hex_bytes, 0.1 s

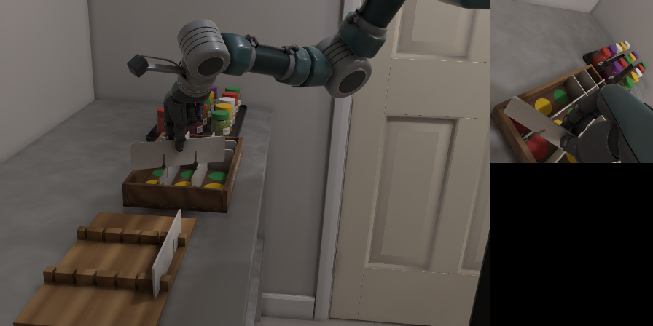R -115 321 938, -1 100 3, -36 -3 93, 0, tips 15 41 124, 24 54 125, 6 53 125, -10 43 56, -22 42 51. Base. Camera 446, 1 36 93, 100 -3 0

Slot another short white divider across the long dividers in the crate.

7B98BD8057F57F48E8FFF800800800800800800800800800800800800800800800800800800
